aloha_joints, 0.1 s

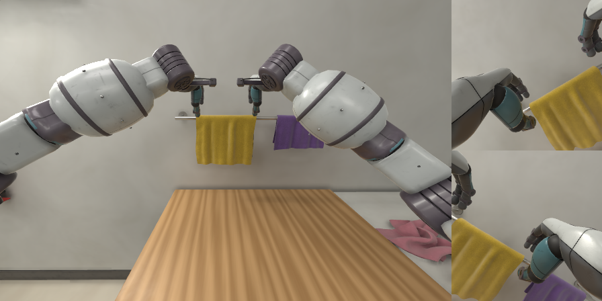R joints 119 31 -53 95 29 -77 46, 933 -115 679, 63 0 -78, 78 2 63, 52, tips 21 22 153, 30 94 154, 6 94 154. L joints 129 36 -68 94 36 -72 56, 934 113 675, 62 0 -79, -79 0 -62, 52, tips 21 -22 154, 30 -94 155, 6 -94 154. Torso joints 381. Base. Head 0 18. Camera 247 0 709, 95 0 -31, 0 -100 0
[2.246, 0.625, -1.187, 1.643, 0.620, -1.262, 0.980, 0.44, 0.021, -0.022, 0.154, 0.030, -0.094, 0.155, 0.006, -0.094, 0.154, 2.069, 0.549, -0.917, 1.650, 0.504, -1.344, 0.810, 0.44, 0.021, 0.022, 0.153, 0.030, 0.094, 0.154, 0.006, 0.094, 0.154, 0.381, 0.000, 0.000, 0.000, 0.001, 0.314]

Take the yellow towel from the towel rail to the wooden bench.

[2.219, 0.612, -1.196, 1.613, 0.515, -1.181, 1.012, 0.44, 0.021, -0.022, 0.154, 0.030, -0.093, 0.155, 0.006, -0.094, 0.154, 2.040, 0.541, -0.924, 1.623, 0.412, -1.245, 0.829, 0.44, 0.021, 0.021, 0.153, 0.030, 0.094, 0.154, 0.006, 0.094, 0.154, 0.381, 0.000, 0.000, 0.000, 0.001, 0.315]
